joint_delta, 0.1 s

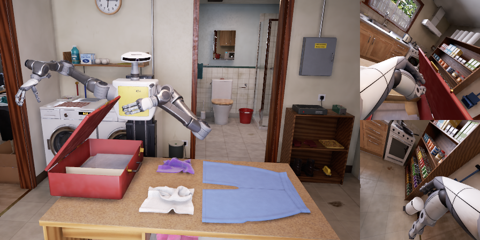R joints 80 135 -75 110 -83 62 -152, 378 -600 352, 0 0 -100, 87 -50 0, 104, tips 9 -10 133, 25 112 135, 7 113 135, -11 113 131. L joints 37 47 -20 142 48 -59 107, 548 61 374, 4 -95 -31, -100 -3 -3, 5, tips 17 -40 134, 24 -61 135, 7 -62 135, -11 -63 132. Torso joints 686. Base. Camera 2043 484 729, -96 -8 -27, -8 100 1

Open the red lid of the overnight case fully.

R500500499500500499500500 L439404467509352501536497t500499501i500504500m500503500r500504500 B500500500
